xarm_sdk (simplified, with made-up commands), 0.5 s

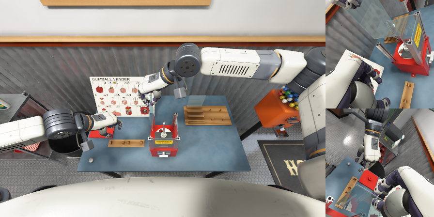R 426 51 453, 1 8 -100, 5 100 8, 0, tips 15 38 124, 24 51 125, 6 52 125, -10 42 56, -22 41 51. L 362 213 329, 0 0 -100, -71 71 0, 20, tips 15 -23 124, 15 -71 125, 6 -44 74, -10 -40 66, -21 -39 59. Base. Head 0 56. Camera 121 0 865, 56 0 -83, 0 -100 0
right.set_servo_cartesian([426.1, 50.9, 453.5, 175.2, 0.2, 177.2])
right.set_gripper_position(0)
right.move_thumb(15.0, 38.1, 123.7)
right.move_index(23.8, 51.1, 125.3)
right.move_middle(6.4, 52.0, 125.0)
right.move_ring(-10.0, 42.3, 56.1)
right.move_little(-21.6, 41.3, 51.1)
left.set_servo_cartesian([362.2, 213.0, 328.6, -179.9, 0.0, -134.9])
left.set_gripper_position(176)
left.move_thumb(14.9, -22.6, 124.3)
left.move_index(15.0, -71.4, 124.9)
left.move_middle(6.4, -43.6, 74.3)
left.move_ring(-9.6, -40.1, 65.6)
left.move_little(-21.3, -39.3, 59.2)
base.move(0.0, 0.0, 0.0)
head.move(-0.1, 56.0)

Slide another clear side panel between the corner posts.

right.set_servo_cartesian([411.0, 60.6, 442.2, 174.7, -0.2, 180.1])
right.move_thumb(16.2, 49.8, 119.8)
right.move_index(22.0, 44.9, 122.7)
right.move_middle(5.6, 46.5, 122.3)
right.move_ring(-10.1, 42.5, 55.8)
right.move_little(-20.9, 40.4, 51.9)
left.set_servo_cartesian([362.4, 212.9, 328.6, -179.8, 0.0, -134.9])
left.move_thumb(15.0, -22.4, 124.3)
left.move_index(14.9, -71.0, 124.8)
left.move_middle(6.1, -44.0, 74.0)
left.move_ring(-9.6, -40.1, 65.2)
left.move_little(-20.7, -39.5, 59.4)
base.move(0.0, -0.2, 0.0)
head.move(-0.2, 56.0)
